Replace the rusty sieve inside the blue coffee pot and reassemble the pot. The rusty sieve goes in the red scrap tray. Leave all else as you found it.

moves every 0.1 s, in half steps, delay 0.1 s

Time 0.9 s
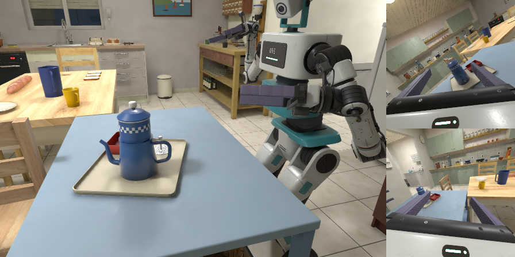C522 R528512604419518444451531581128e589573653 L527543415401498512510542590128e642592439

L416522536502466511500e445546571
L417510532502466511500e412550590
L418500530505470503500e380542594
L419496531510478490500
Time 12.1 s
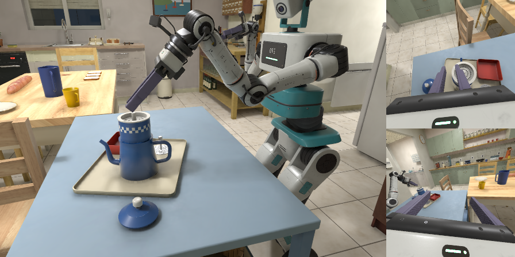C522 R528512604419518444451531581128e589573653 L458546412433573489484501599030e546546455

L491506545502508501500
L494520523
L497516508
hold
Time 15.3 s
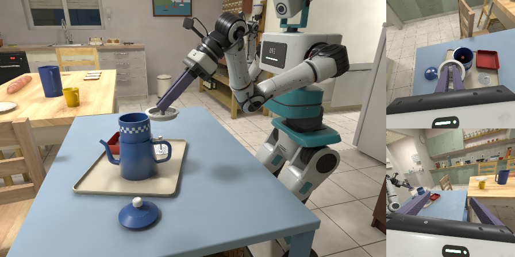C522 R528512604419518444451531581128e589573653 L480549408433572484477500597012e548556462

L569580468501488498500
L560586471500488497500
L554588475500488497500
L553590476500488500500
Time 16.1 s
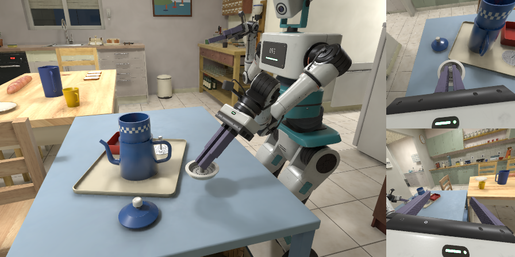C522 R528512604419518444451531581128e589573653 L506587396437573474461500592012e565582470

L507554497
L503534500
L502516501
hold
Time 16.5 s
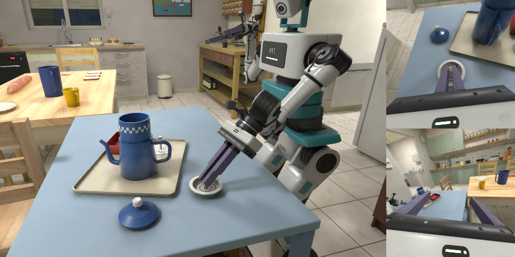C522 R528512604419518444451531581128e589573653 L507597396438573473460500592012e571587474

L500500500
hold
L500500500500500500518
hold
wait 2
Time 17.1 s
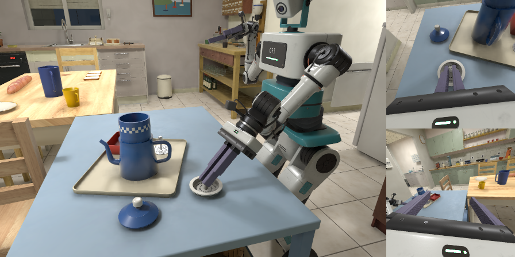C522 R528512604419518444451531581128e589573653 L507597396438573473460500592028e571587474

hold
hold
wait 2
L500480500
L497458500
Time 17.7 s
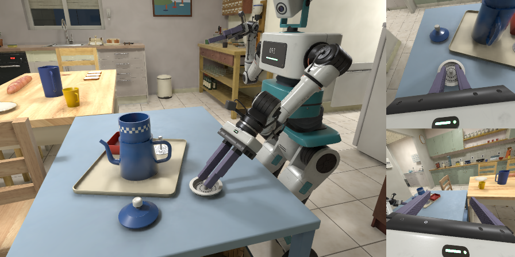C522 R528512604419518444451531581128e589573653 L507597396438574473460500592030e571587474

L484436506498502499500
L468424514500506497495
L453422521502508497500e456456472
L443426526502510497500
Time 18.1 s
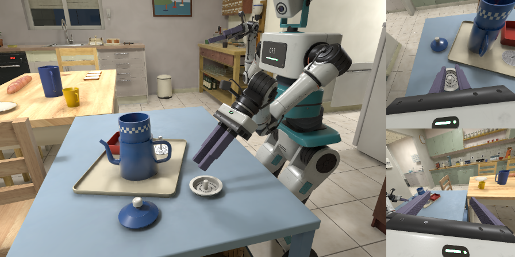C522 R528512604419518444451531581128e589573653 L501580398438574476464500593030e562579469

L439426528501512496500
L437426531500512497500
L437430531501512498500
L434432532502512497500
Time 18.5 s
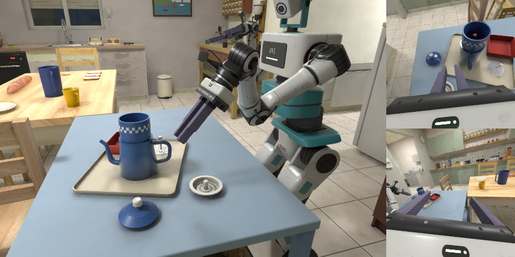C522 R528512604419518444451531581128e589573653 L487564405438576482472500596025e553566465

L428438533501512496500
L424446535501512496500
L420456537501512498500
L417464537501512498500
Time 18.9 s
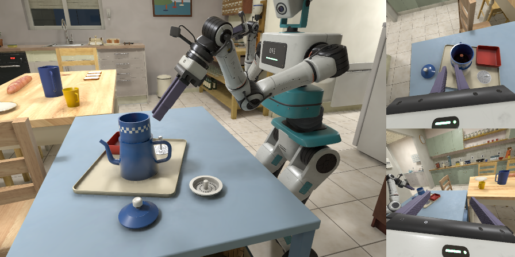C522 R528512604419518444451531581128e589573653 L471552412440579488481500598025e546550463

L426478536501512498500
L438490529501508498500
L460508518500506500500
L479520509
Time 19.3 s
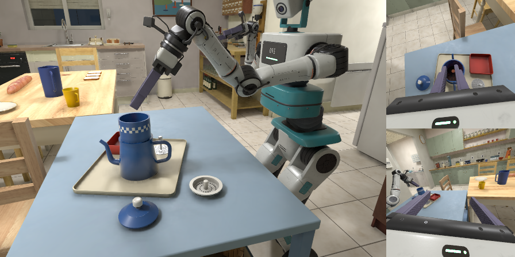C522 R528512604419518444451531581128e589573653 L458549418441581492487500599025e544541462

L490518503
hold
hold
hold
L500518500
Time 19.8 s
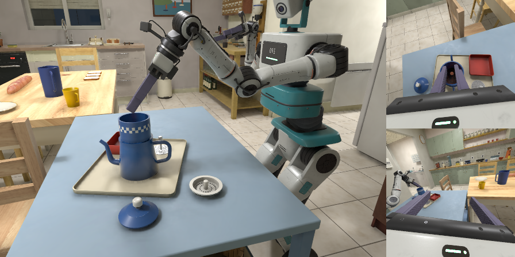C522 R528512604419518444451531581128e589573653 L456552419441580493488500599025e544542462

L500534500
L500540500e508532499
L500536500e509530501
L500536500
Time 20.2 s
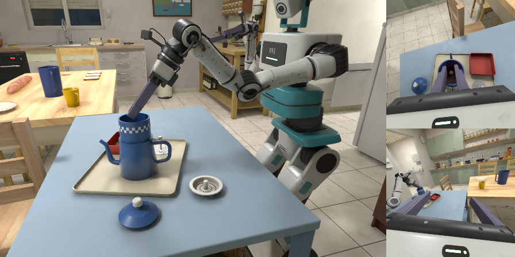C522 R528512604419518444451531581128e589573653 L456558419441580493488500599025e545546463

L500532500
L500518500
hold
hold
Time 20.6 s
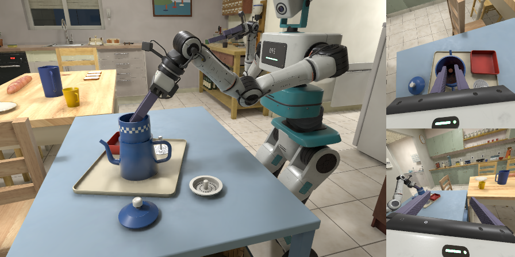C522 R528512604419518444451531581128e589573653 L456564419440580493488500599025e546550464

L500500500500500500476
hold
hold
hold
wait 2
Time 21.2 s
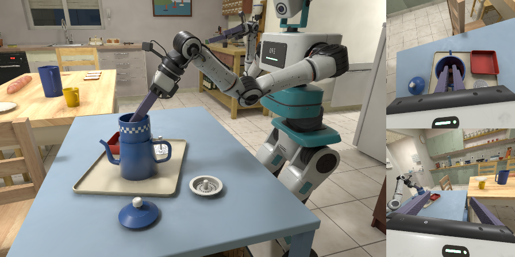C522 R528512604419518444451531581128e589573653 L456564419440580493488500599012e546550464

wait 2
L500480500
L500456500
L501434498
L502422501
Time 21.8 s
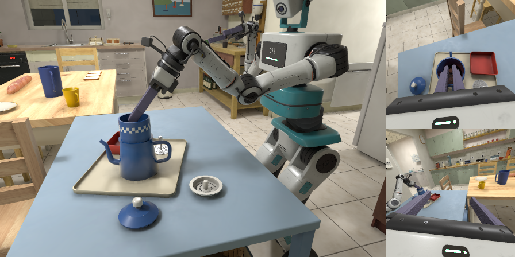C522 R528512604419518444451531581128e589573653 L456558419441580493488500599013e544545462

L499418504
L496424509
L487442525500502500500
L478462545500506500500
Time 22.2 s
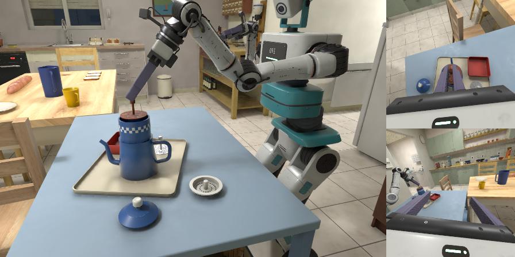C522 R528512604419518444451531581128e589573653 L456541421441580493488500599012e543532461

L468488570500510503500
L461510587500512503500
L461538587500512500500
L463558577500512500500
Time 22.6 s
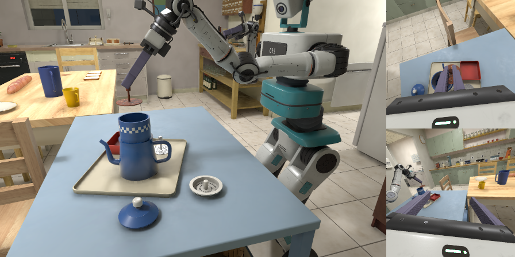C522 R528512604419518444451531581128e589573653 L448540437440580497496500600012e542531468

L471578563502512501500
L476588554502512501500
L478592548500512500500
L479592547500512500500
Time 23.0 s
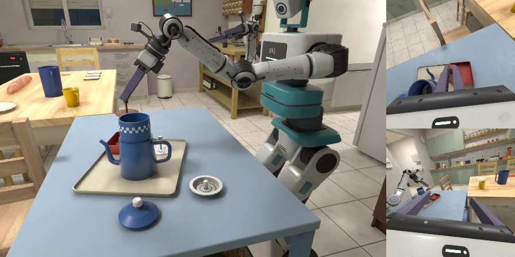C522 R528512604419518444451531581128e589573653 L442557450440580503505500600012e543542475

L482594543500510500500
L483596535500508500500
L491588520
L497576508500502500500
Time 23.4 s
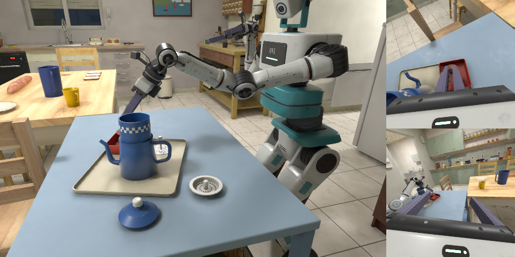C522 R528512604419518444451531581128e589573653 L438578459441580507512500599012e546550478

L499552502
L500532500
L503516500
hold
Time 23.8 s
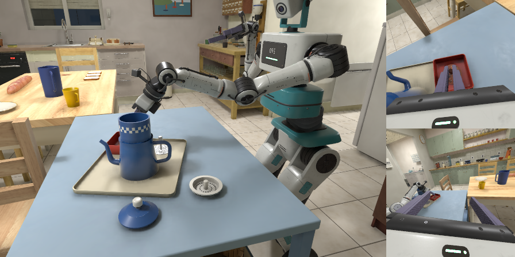C522 R528512604419518444451531581128e589573653 L438588459440580507512500599012e547554478

hold
L500504500
hold
L500500500500500500500
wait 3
L500500500500500500518
hold
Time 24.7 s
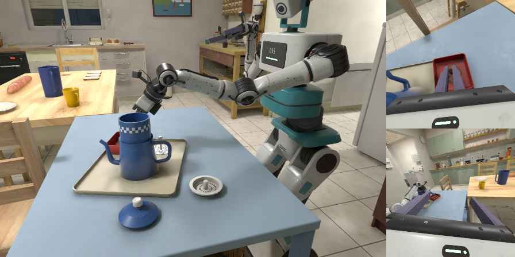C522 R528512604419518444451531581128e589573653 L438588459440580507512500599012e547554478

hold
hold
hold
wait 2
L500480500
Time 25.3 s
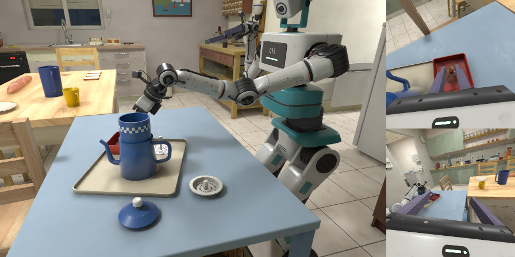C522 R528512604419518444451531581128e589573653 L438588459440580507512500599030e547554478

L504462498
L520458497
L539468493501498498522e510522510
L564486486501496498500e526558501
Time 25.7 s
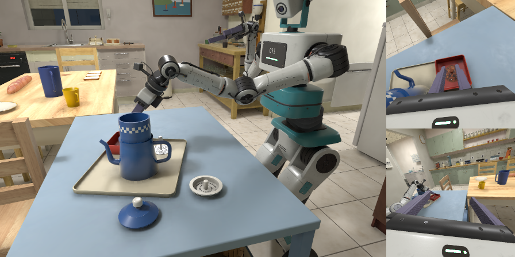C522 R528512604419518444451531581128e589573653 L443580458440580507511500599030e547555480

L586504482500496500500e539582493
L596512482500496500500e546582498
L594510485501496498500e546570491
L574510489500496497500e537550489
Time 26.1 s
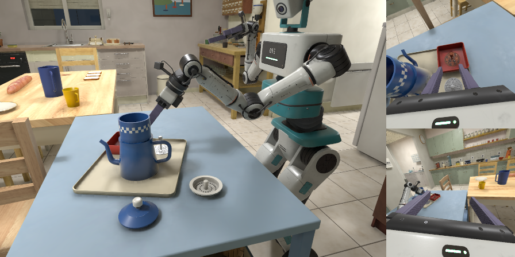C522 R528512604419518444451531581128e589573653 L462581455439579505508500600052e557572479

L551508490
L526506494
hold
hold
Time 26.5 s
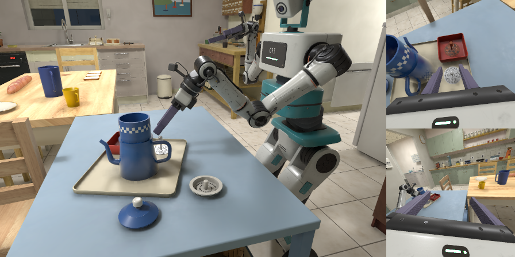C522 R528512604419518444451531581128e589573652 L469582453440580504507500600052e560576478

L500500500
L500502500
L500516500
L500530503
L500534503
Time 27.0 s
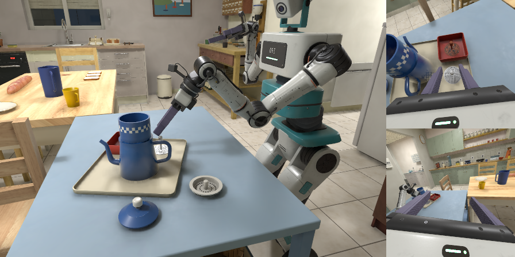C522 R528512604419518444451531581128e589573653 L469584453440580504507500600052e561578479

L500530500
L500518500
hold
hold
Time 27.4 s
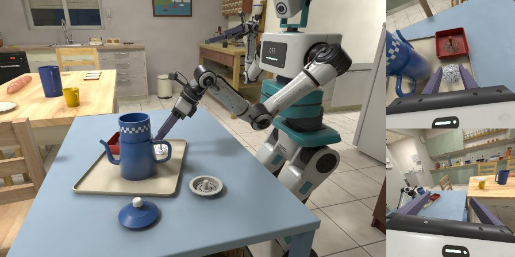C522 R528512604419518444451531581128e589573653 L469590454440580504507500600052e563579480

L500498500500500500460
L500500500500500500460
L500500500500500500460
hold
L500500500500500500460
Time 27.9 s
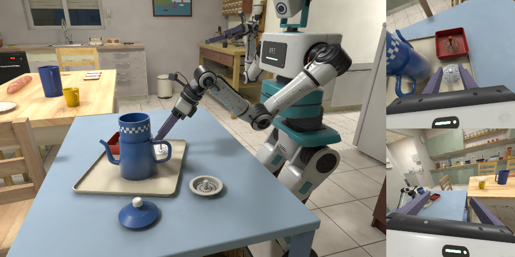C522 R528512604419518444451531581128e589573653 L469589454440580504507500600029e563579480

hold
hold
hold
hold
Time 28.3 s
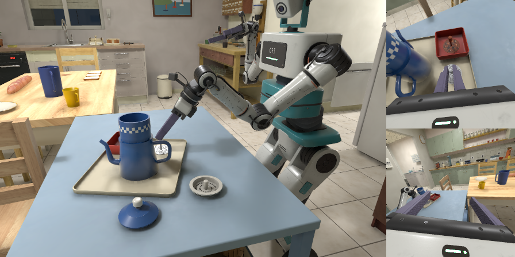C522 R528512604419518444451531581128e589573653 L469589454440580504507500600013e563579480

hold
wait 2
L500478500
L500452497
L497430493500498500500
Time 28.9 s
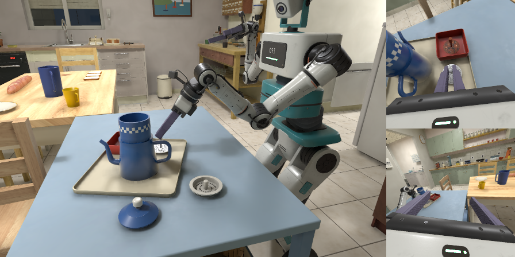C522 R528512604419518444451531581128e589573652 L469584454440580504507500600013e561577479

L495416487500496500500e462456481
L493404483500494500500e458446476
L492398477500492500500e457436474
L491396474500492500500e458428476
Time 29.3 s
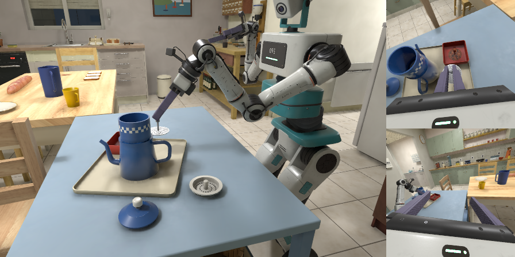C522 R528512604419518444451531581128e589573653 L467564450440580501503500600013e552565475

L491398471500492500500e462424474
L487404459500490500500e469420468
L480416445499490502500e474420460
L473438424500490503500e480424462
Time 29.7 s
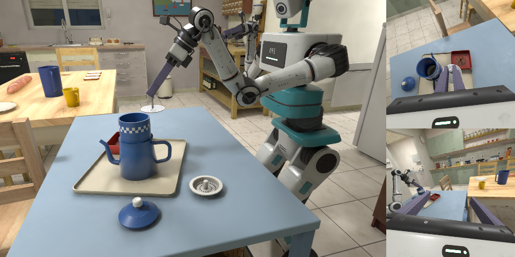C522 R528512604419518444451531581128e589573652 L464543441440580497496500600013e545548467

L467466411500490503500e486434464
L468490414499490502500
L472508422499492502500
L481524447499494502500
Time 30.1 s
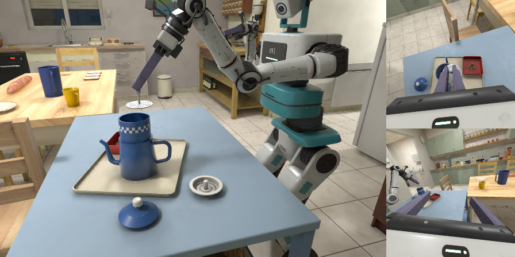C522 R528512604419518444451531581128e589573653 L458539423441580494489500599013e544536458

L490530473
L496522492
hold
L500502500
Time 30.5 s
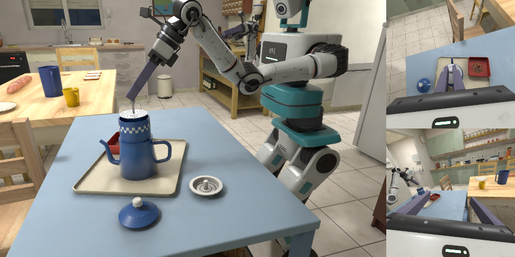C522 R528512604419518444451531581128e589573653 L457543419440580493488500599013e544538457

hold
hold
hold
L500512500
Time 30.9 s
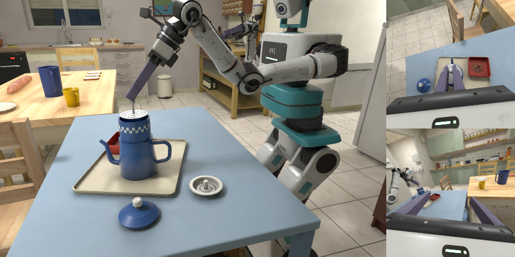C522 R528512604419518444451531581128e589573653 L456544419440580493488500599013e544538457

L500526500
L499540502
L499550502
L500560500
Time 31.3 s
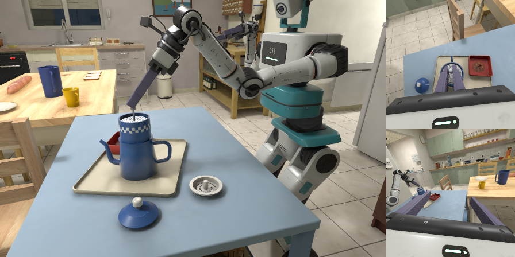C522 R528512604419518444451531581128e589573653 L456552419440580493488500599013e545544459

L500562500
L500554500
L500540500
L500522500
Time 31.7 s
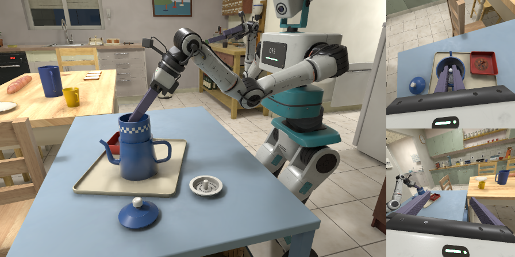C522 R528512604419518444451531581128e589573653 L456563419440580493488500599013e547552460

hold
hold
L502504501501500498512
hold
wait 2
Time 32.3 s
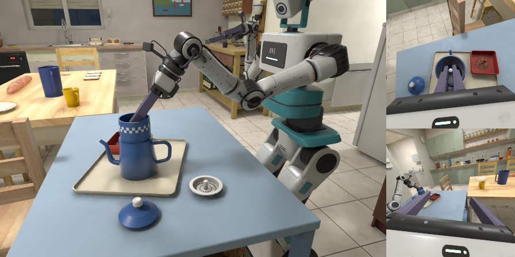C522 R528512604419518444451531581128e589573653 L456564419440580493488500599021e547553461

hold
hold
hold
L501478498
L501456498
